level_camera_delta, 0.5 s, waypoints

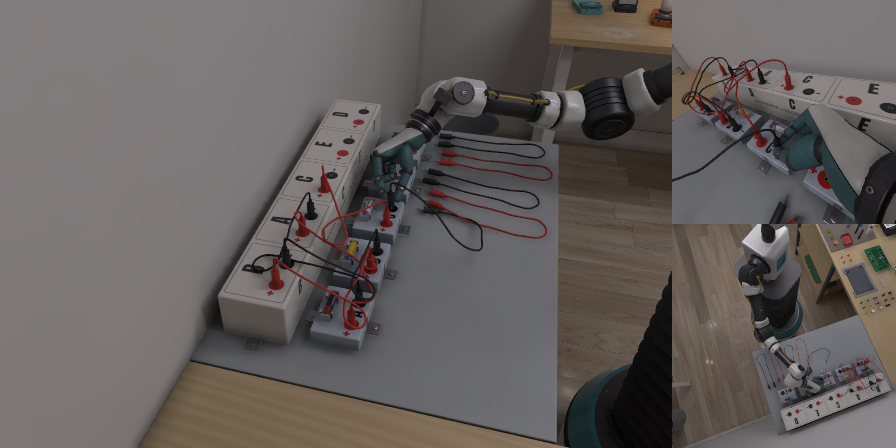R 94 702 959, -2 69 -72, -100 -4 0, 0, tips 17 37 124, 16 58 126, 6 45 62, -10 43 56, -22 42 51. Base. Camera 1576, -1 63 78, 100 2 0

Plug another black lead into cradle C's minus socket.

R499506501501480508500t498526488i505471487m500500500r500500500l500500501 B500500500
